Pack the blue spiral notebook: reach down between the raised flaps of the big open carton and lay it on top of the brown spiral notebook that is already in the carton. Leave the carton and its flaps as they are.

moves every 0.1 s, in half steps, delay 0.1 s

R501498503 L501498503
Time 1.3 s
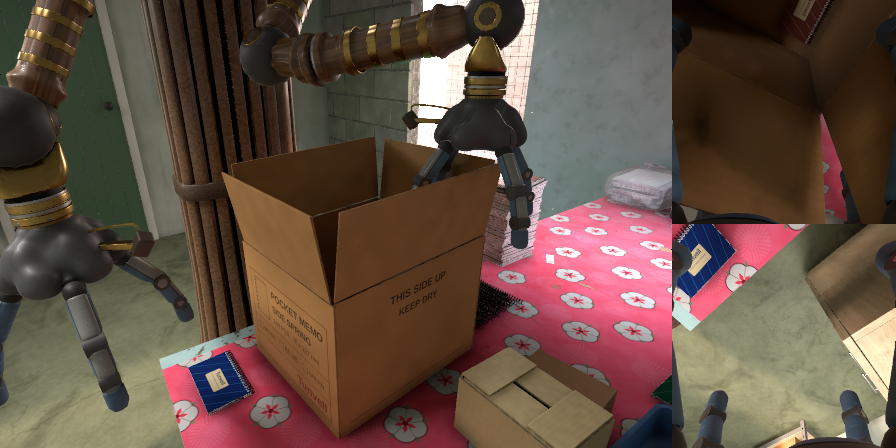C523 R424580355508600499421506439195t500390679i609500679m500609679r391500679e360520442 L556557404497600494468505595196t500610679i610500679m500390679r390500679e470496464

R500502506500494500500 L499490502
R501506511497484501500 L497478501
R502510513497472501500 L496462501
R503514516497460501500 L496448501
R502518520497452501500e473482485 L497432501e492466474
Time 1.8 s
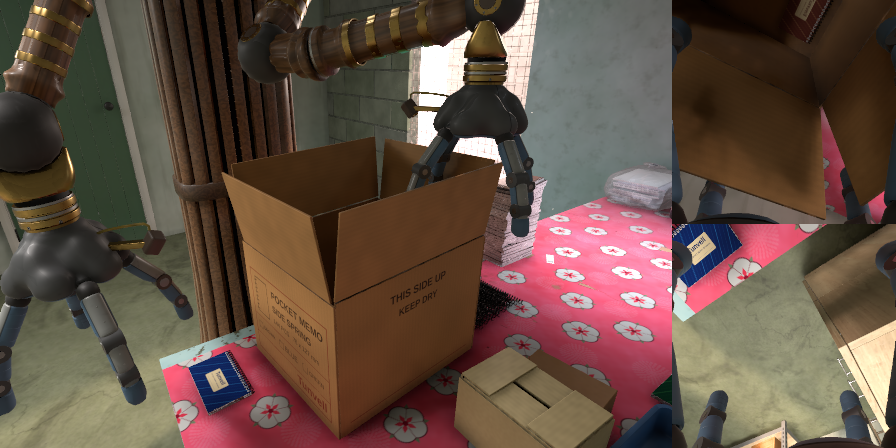C523 R425582357507600499432505427195t500390679i609500679m500609679r391500679e358519442 L555551403497600494468505595196t500610679i610500679m500390679r390500679e470494463

R504520520496444501500e468478481 L499416502e480432453
R504522520495438503500e467474478 L501404504e472400438
R504520520495436503500e470472475 L504400508500500500500e471382435
R504518520497436501500e472472471 L521414526499500497500e479394449
R504516520497436501500e475470468 L541438554498500493500e499444472
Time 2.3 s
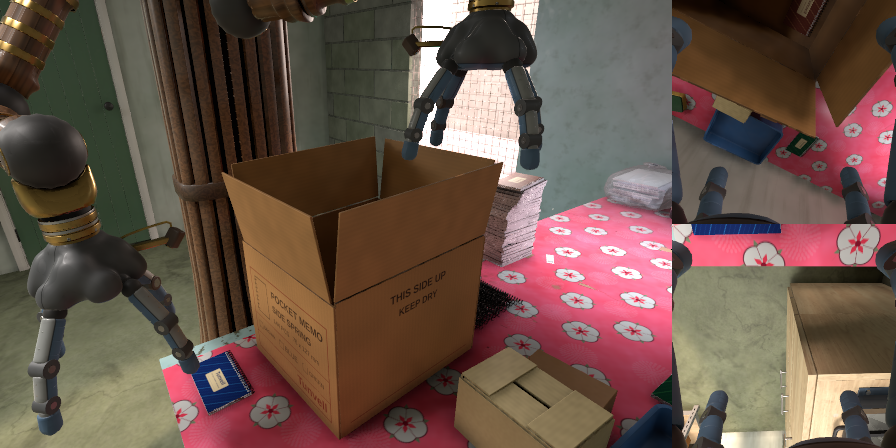C523 R426588362506600499483500401195t500390679i609500679m500609679r391500679e349513438 L555527404497600493468506595196t500610679i610500679m500390679r390500679e463474451

R504514518497436501500 L557466574495500490500e508496494
R505512516497436501500 L565486583490500486500e513524506
R503512516497436503500 L565498583487498481500e509538516
R502512513497436501500 L563502582486498478500e506544521
R500512513497436501500 L560502584487500477500e507546523
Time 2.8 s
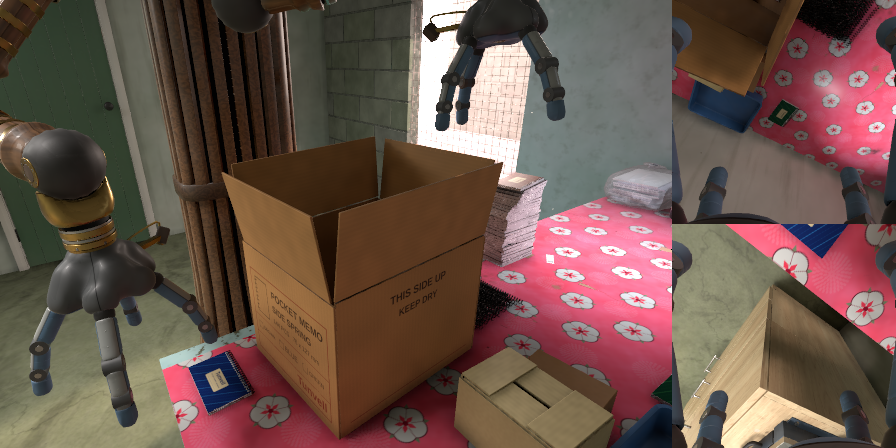C523 R427593366504600499545497411195t500390679i609500679m500609679r391500679e342504429 L572520424510598484470519593196t500610679i610500679m500390679r390500679e464472450

R502512513497436501500 L560502584485500476500e511548525
R504512514497434501500 L562504584485500476500e514548526
R504510514497434501500 L562506584484498478500
R502510511497436501500 L561506582486498480500
R502512513499436502500 L557504576487500481500e532540519
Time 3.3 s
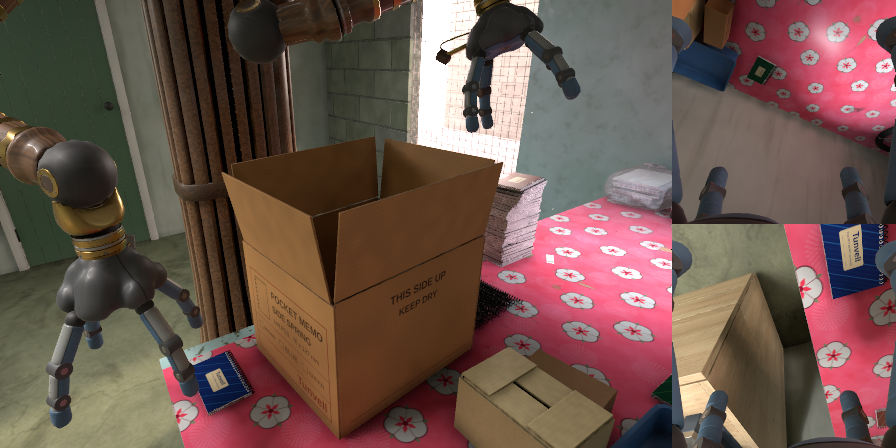C523 R427597369503600498590497456195t500390679i609500679m500609679r391500679e339494419 L590521446531590469476539589196t500610679i610500679m500390679r390500679e468485456

R502512513499436502500 L553502569491500484500e536530512
R502512513499436502500 L547502562493500489500e542526508
R503514516499436502500 L541502554494498494500e540522505
R503514516499436502500 L535504548497498495500e538518506
R503514516499436502500 L529502539499500497500e533512503
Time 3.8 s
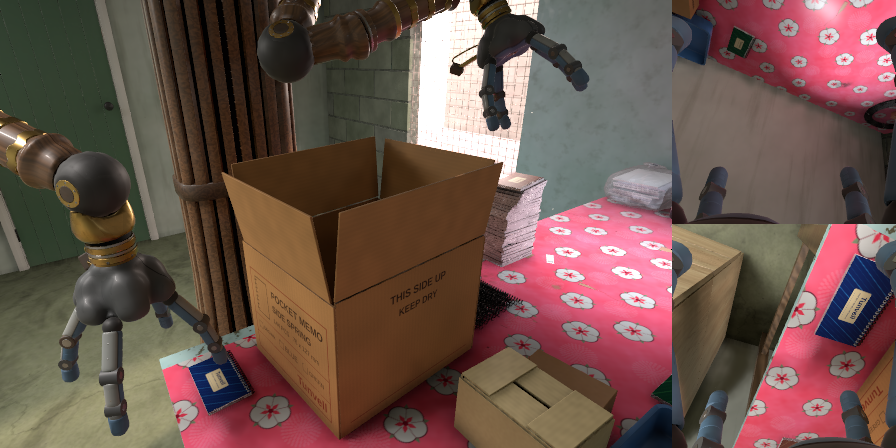C523 R427601372502600499598499518195t500390679i609500679m500609679r391500679e340485409 L604522462540584463480548586196t500610679i610500679m500390679r390500679e480494459

R502518518499436502500 L523500533e532508500
R502518518499436502500 L514500522
R504518520499438502500 L505500510
R504520520499442502500
R504520520499446502500
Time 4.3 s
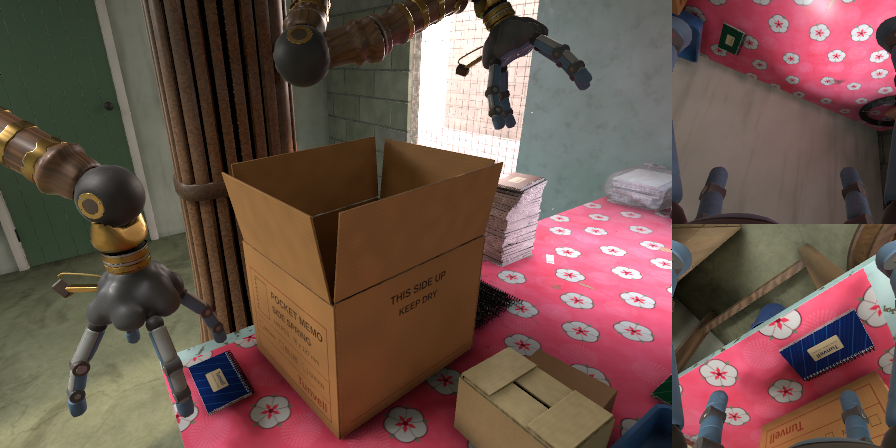C523 R428607377500600499569501572195t500390679i609500679m500609679r391500679e345477399 L608522467541583462481548586196t500610679i610500679m500390679r390500679e487496460

R504518520501452503500
R502518518501458503500
R503516516499464502500e512514502
R503514516500470500500e502522511
R502510513500478500500e507514504
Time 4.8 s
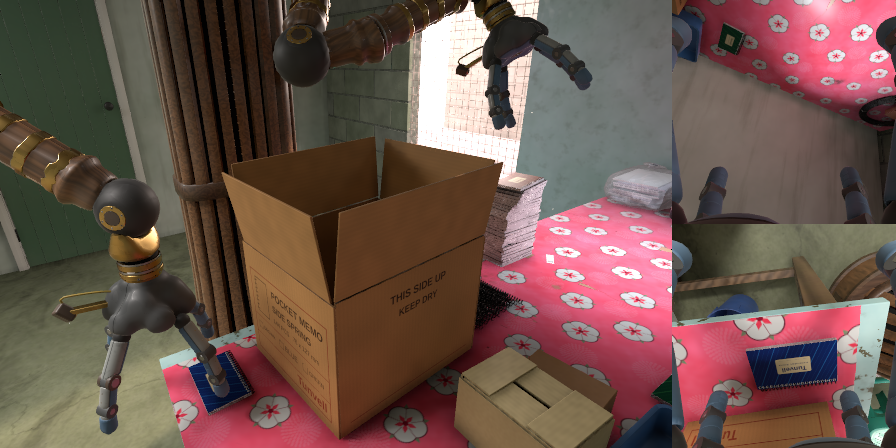C523 R429613381499600499533501594195t500390679i609500679m500609679r391500679e350475395 L608522467541583462481548586196t500610679i610500679m500390679r390500679e487496460

R502508511499482502500e507512504
R503504509500488500500e504512506 L501500503
hold
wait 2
R499498502
hold
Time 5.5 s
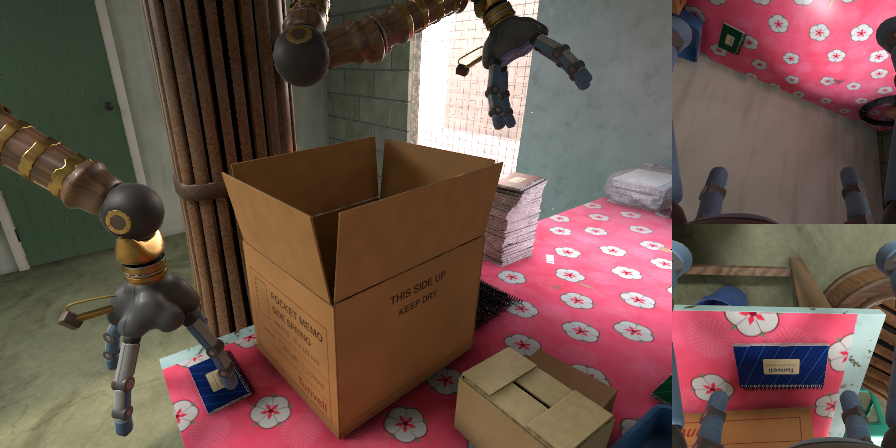C523 R430614383499600499521501598195t500390679i609500679m500609679r391500679e351478396 L608522467541583462481548586196t500610679i610500679m500390679r390500679e487496460

R499496504 L502498507
hold
hold
R501500503
R504508501
R508516503
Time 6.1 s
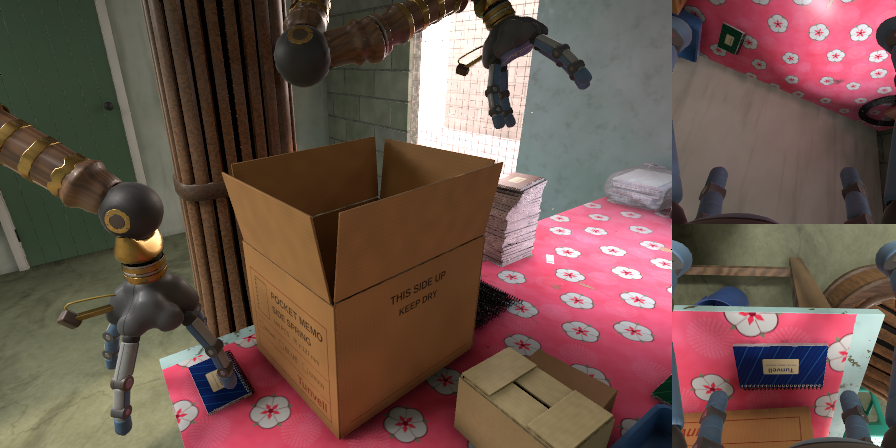C523 R429614383499600499522501598195t500390679i609500679m500609679r391500679e350478396 L608522468541583462481548586196t500610679i610500679m500390679r390500679e487496460

R508524501
R510530501
R508530503
R504528501
R502524501e513524511
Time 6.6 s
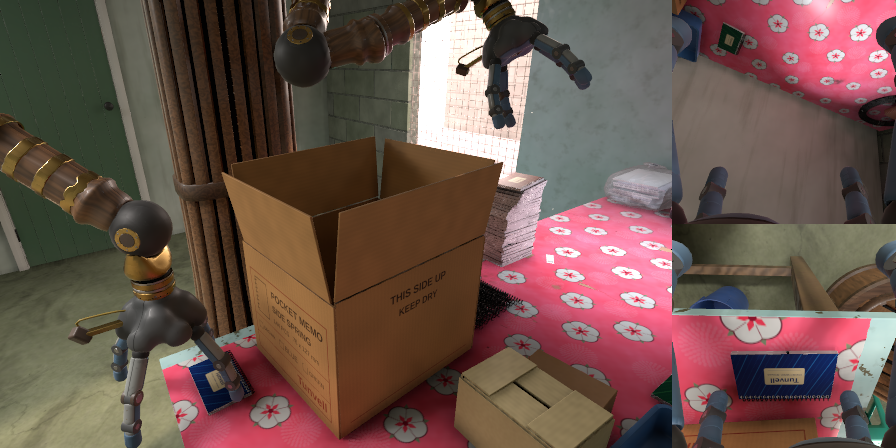C523 R431622383499600499522501598195t500390679i609500679m500609679r391500679e355482397 L608522468541583462481548586196t500610679i610500679m500390679r390500679e487496460

R501518503e505526516
R501512503e500524519
R501508504e500522519
R499502502e501514511
hold
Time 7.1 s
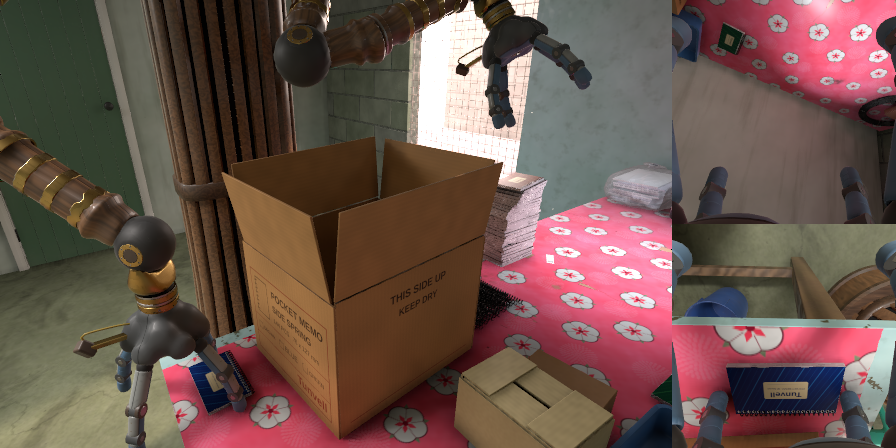C523 R432627382499600499522501598195t500390679i609500679m500610679r390500679e355488402 L608522468541583462481548586196t500610679i610500679m500390679r390500679e487496460

hold
hold
R499502502 L501500503
R499504502
R501504503
hold
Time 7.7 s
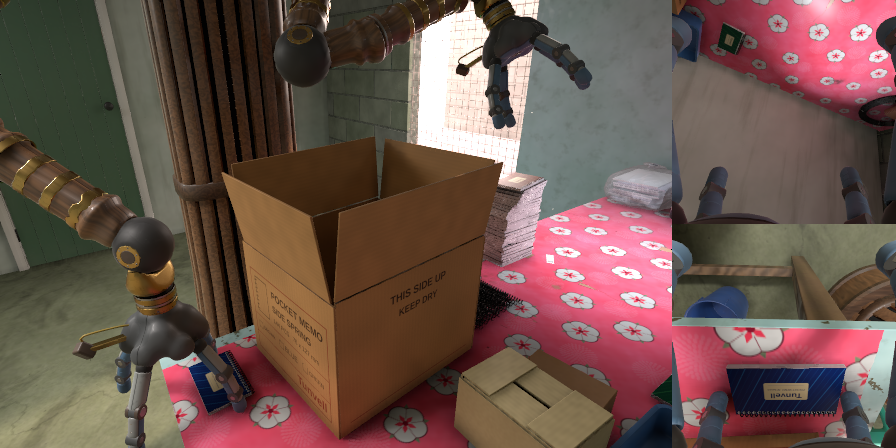C523 R432627382500600500522500598195t500390679i609500679m500610679r390500679e355489402 L608522468541583462481548586196t500610679i610500679m500390679r390500679e487496460

hold
R503500503t500505500i495500500m500494500r506499500
R505496504t500511500i489500500m500488500r511500500
Rt500511500i489500500m500487501r512500501
R499498504t500509499i489500499m500487500r513500500
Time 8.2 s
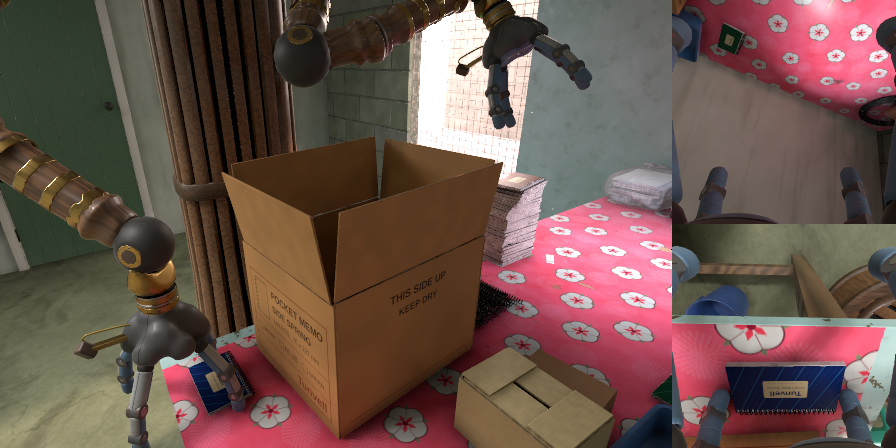C523 R432627382500600500522500598185t500399679i601500679m500603678r397500679e355489402 L608522468541583462481548586196t500610679i610500679m500390679r390500679e487496460

R493498508t500506500i491500500m499499501r501500501
R487500513499502504500t500505500i496500500
R482500517499506502500m498497501r503502501
R476500521499512502500t500495501i495500501m500490502r511502502
R474500527499518502500t500495501i494500501m500489502r512501502
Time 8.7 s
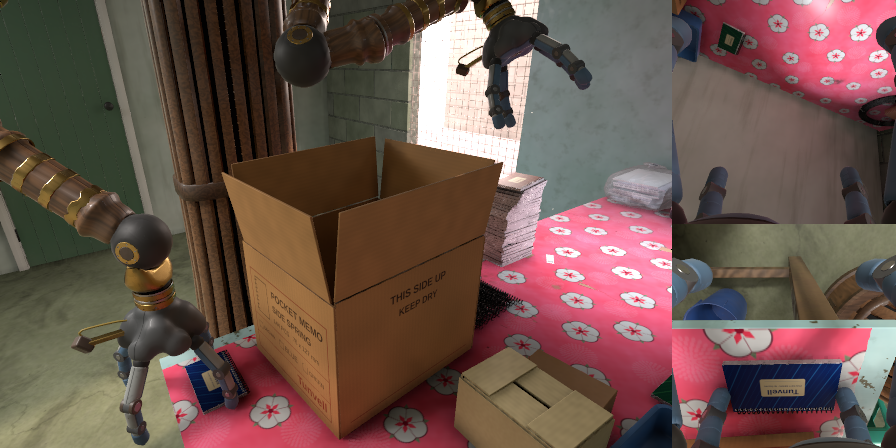C523 R429627385499600500525500597173t500408679i592500679m500600679r398499679e353489403 L608522468541583462481548586196t500610679i610500679m500390679r390500679e487496460

R473500531499522502500
R470502534499528502500
R469502536499532502500
R471502537499532502500i499500500m498493501
R475502538499532504500
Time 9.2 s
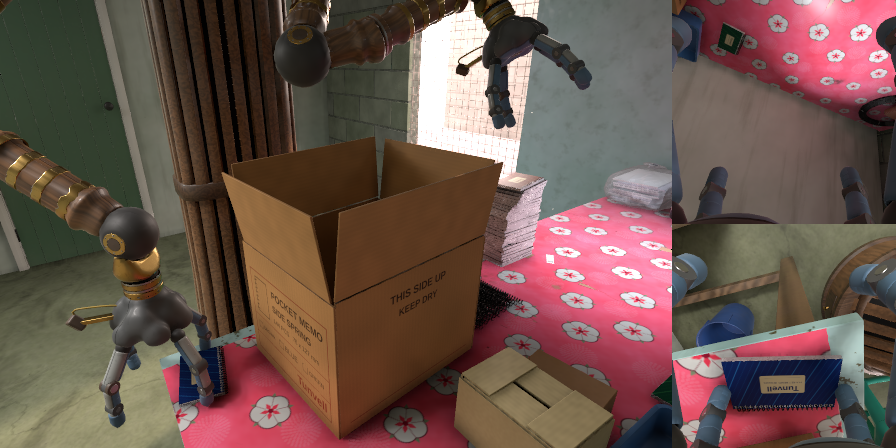C523 R421626393499600500549500587174t500403680i586500680m502596679r401497679e343491412 L608522468541583462481548586196t500610679i610500679m500390679r390500679e487496460

R475500536499532504500
R476502534499532502500
R480502533499530502500
R482502534499526504500e483520543
R482502530499524504500e487516540
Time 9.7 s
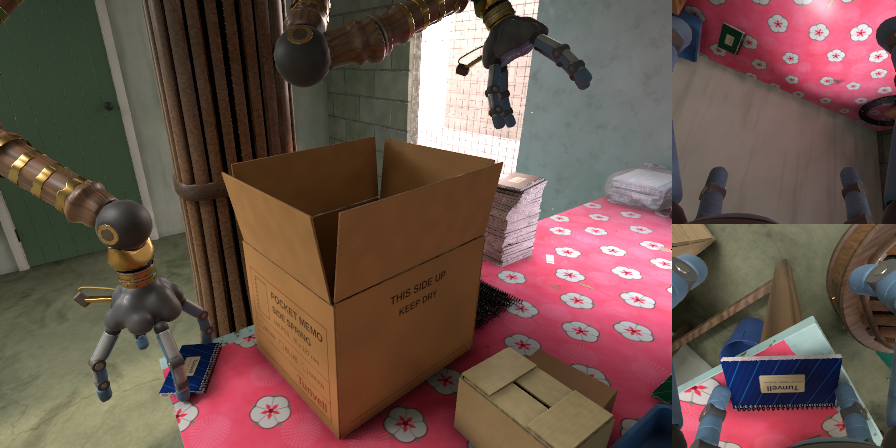C523 R415626402499600500573500569173t500403680i586500680m503595679r401497679e335495425 L608522468541583462481548586196t500610679i610500679m500390679r390500679e487496460

R482502528499522502500e488512534
R483502526499518502500e490510530
R485500527501516504500
R483500524501512504500
R485502520499510502500
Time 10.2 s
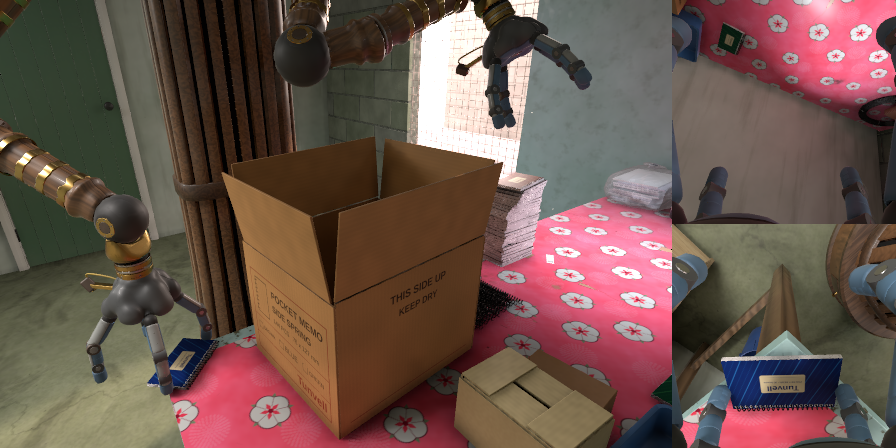C523 R411626408499600501584501554173t500403680i586500680m503596679r401497679e330498435 L608522468541583462481548586196t500610679i610500679m500390679r390500679e487496460

R486502516
R489500513501502503500
R493500508
hold
hold
hold
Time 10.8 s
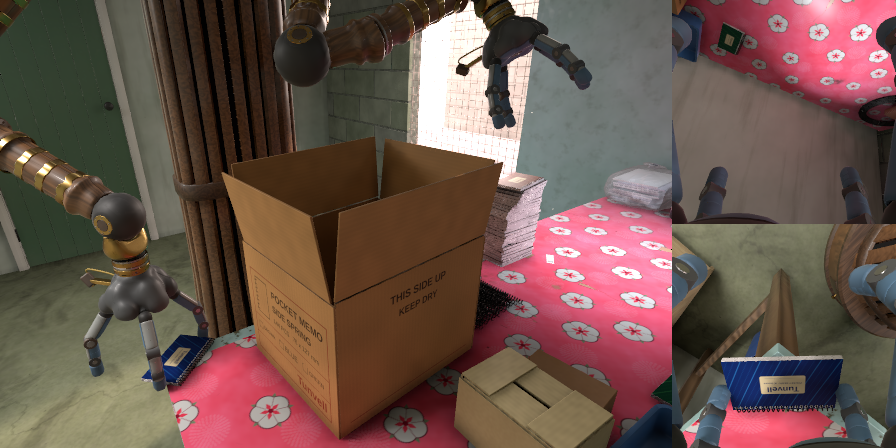C523 R408627411499600501586501551173t500403680i586500680m503596679r401497679e328497438 L608522468541583462481548586196t500610679i610500679m500390679r390500679e487496460

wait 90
R499500502
R496500501
R494500500
R494504500
R497508501
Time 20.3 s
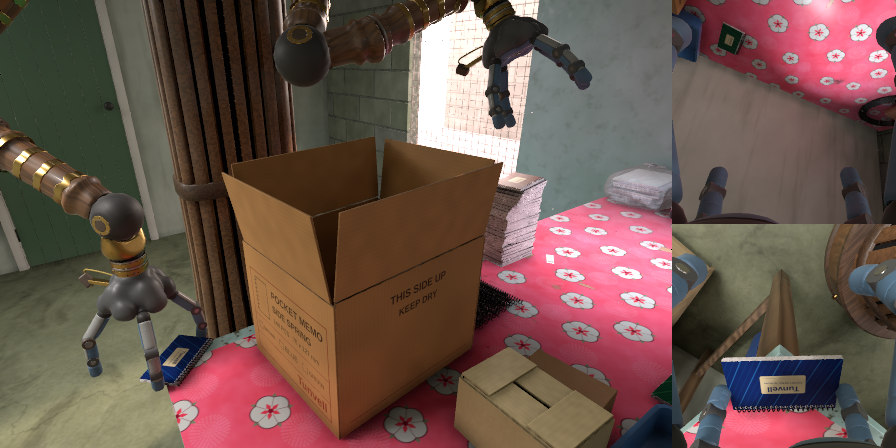C523 R407627411499600501586501551173t500403680i586500680m503596679r402497679e327497438 L608522468541583462481548586196t500610679i610500679m500390679r390500679e487496460

R499508502
R499506502
R499504502
hold
R499496502
